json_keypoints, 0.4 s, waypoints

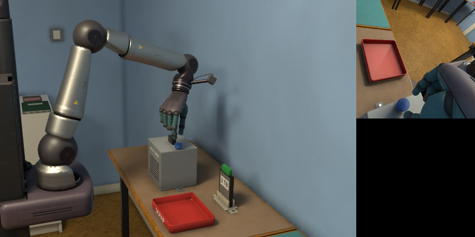R 446 -1 1034, 4 -1 -100, -73 -68 -2, 17, tips 15 24 125, 15 69 125, 6 44 74, -10 40 66, -22 39 59. Camera -39 -1246 1493, 35 89 -29, 93 -36 1
{"arm": {"points": [441.2, 0.0, 1154.3, 459.3, 11.8, 1034.8, 432.2, -13.6, 1033.9], "thumb": [14.5, 24.4, 124.6], "index": [15.2, 69.4, 125.4], "middle": [6.5, 43.7, 74.1], "ring": [-9.8, 40.5, 65.8], "little": [-21.5, 39.1, 59.2]}}

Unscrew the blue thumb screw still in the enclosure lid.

{"arm": {"points": [444.6, -3.0, 1121.1, 455.8, 6.0, 1001.2, 434.5, -12.0, 1001.1], "thumb": [15.5, 31.4, 124.7], "index": [15.2, 64.4, 125.4], "middle": [6.4, 43.7, 74.2], "ring": [-9.8, 40.4, 65.6], "little": [-21.3, 39.1, 59.2]}}
